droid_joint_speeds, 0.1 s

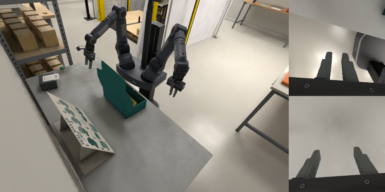R joints -65 25 -73 110 3 46 6, 440 -236 133, 23 -6 -97, -24 -97 0, 62. L joints -4 -2 -42 95 -17 73 -35, 295 493 181, 0 0 -100, 1 -100 0, 18. Torso joints 425. Base. Camera 1066 756 885, -61 -39 -69, -61 78 10

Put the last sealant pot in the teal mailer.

[0.73, -0.04, 0.24, -0.29, 0.06, 0.03, -0.42, 0.44, 0.00, 0.00, 0.00, 0.00, 0.00, 0.00, 0.00, 0.84, 0.000, 0.000, 0.000, 0.00]
